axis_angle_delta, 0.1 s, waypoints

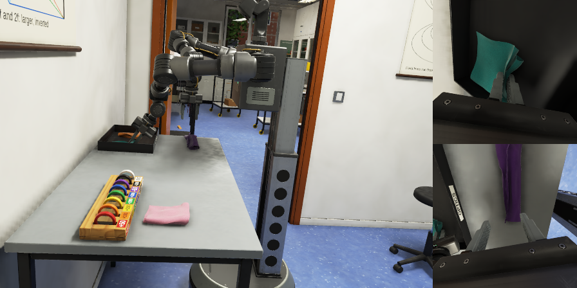R 343 -120 152, 0 1 -100, -98 -22 0, 61. L 604 2 26, 55 3 -84, -83 -4 -55, 10. Base. Camera 304 1627 464, -6 -97 -25, -100 4 9

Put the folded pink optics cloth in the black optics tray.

right position: 0.0 0.0 0.0
left position: -0.3 0.0 0.3; rotation: -0.29 0.96 0.03 0.7; gripper: 1.8
base: 0.0 0.0 -0.1
